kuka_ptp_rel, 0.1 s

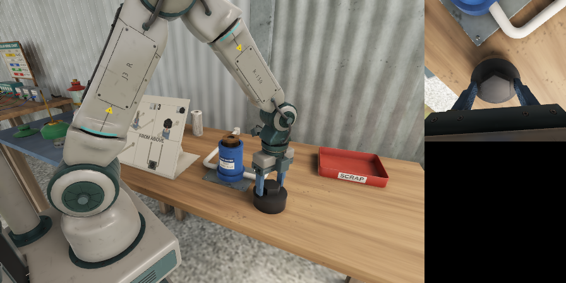R joints 23 26 -2 117 2 37 -101, 464 -178 61, 0 1 -100, 97 -25 0, 69. Torso joints 465. Base. Camera 16 -425 457, 60 66 -44, 72 -69 -4

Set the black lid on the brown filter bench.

PTP_REL {A1 -0.14, A2 -1.22, A3 -0.11, A4 -0.24, A5 0.00, A6 1.29, A7 0.58}
GRIP(75.0)
